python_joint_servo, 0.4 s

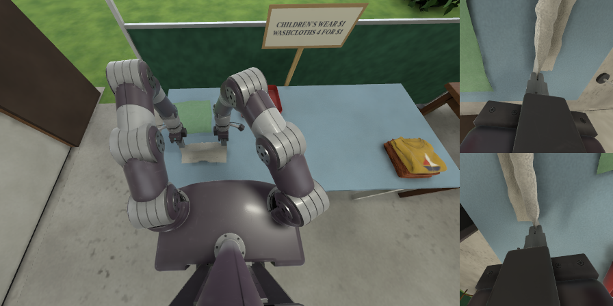R joints -28 55 8 91 8 35 -69, 410 17 91, -17 0 -99, 99 0 -17, 2. L joints 8 51 9 103 -3 27 -95, 406 242 89, -18 0 -98, -98 1 18, 2. Torso joints 745. Base. Camera 2 -1 839, 42 -1 -91, -3 -100 0
right.servo_j([-0.488, 0.967, 0.133, 1.589, 0.141, 0.606, -1.205])
right.gripper.move(0.002)
left.servo_j([0.135, 0.892, 0.152, 1.806, -0.059, 0.470, -1.658])
left.gripper.move(0.002)
torso.move(0.745)
base.move(0.000, 0.000, 0.000)

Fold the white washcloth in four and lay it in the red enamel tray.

right.servo_j([-0.448, 1.149, 0.087, 1.379, 0.144, 0.734, -1.238])
right.gripper.move(0.000)
left.servo_j([0.124, 1.067, 0.109, 1.598, -0.056, 0.602, -1.652])
left.gripper.move(0.000)
